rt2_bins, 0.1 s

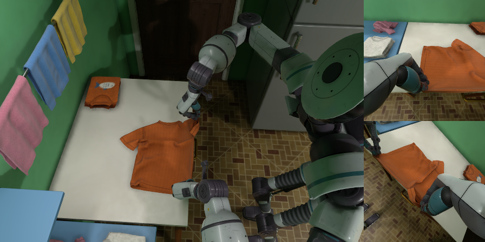R 510 -254 943, -41 -10 -91, 88 22 -42, 0, tips 19 48 153, 27 61 154, 6 61 155. L 542 56 856, -11 -52 -85, -94 -23 26, 0, tips 19 -49 154, 30 -60 154, 6 -63 156. Base. Camera 559 520 1963, 1 -59 -81, -100 -4 1

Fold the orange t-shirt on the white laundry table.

0 137 128 130 128 128 128 255 128 128 128 128 128 128 128 128 128 131 128 129 127 129 127 255 128 128 128 128 128 128 128 128 128 128 128 128
